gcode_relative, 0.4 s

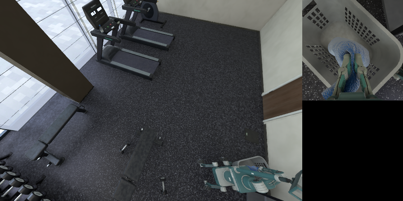R 569 13 473, 46 -35 -82, -59 -81 1, 5. Base. Camera -1261 498 2624, 3 45 -89, 100 -9 -2

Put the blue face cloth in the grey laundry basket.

G91 G1 X-14.8 Y-0.2 Z-90.0 A4.4 B5.8 C0.2 S0.0
